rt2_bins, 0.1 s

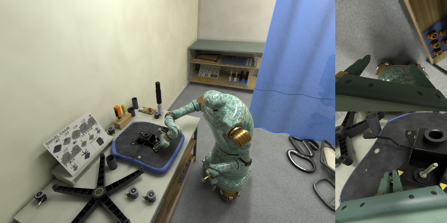R 708 -52 739, 70 -21 -69, -27 -96 2, 10. L 365 195 428, -1 -15 -99, -8 -98 15, 110. Base. Camera 940 914 1745, -28 -78 -57, -93 37 -5

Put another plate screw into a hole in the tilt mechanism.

0 129 127 126 128 128 128 235 128 128 128 128 128 128 0 128 128 128
